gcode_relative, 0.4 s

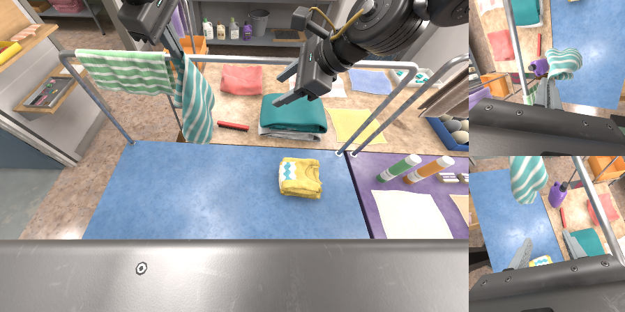R 479 -112 1349, 36 46 -81, 93 -21 30, 60. L 531 129 1413, 33 -14 -94, -86 37 -35, 2. Base. Head 0 58. Camera 119 -1 1625, 53 0 -85, 0 -100 0

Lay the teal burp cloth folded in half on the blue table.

T1 G91 G1 X-18.9 Y5.7 Z-35.7 A10.9 B2.2 C2.0 S60.0
T2 G91 G1 X-5.5 Y-1.1 Z2.0 A0.1 B-0.1 C-6.9 S3.7
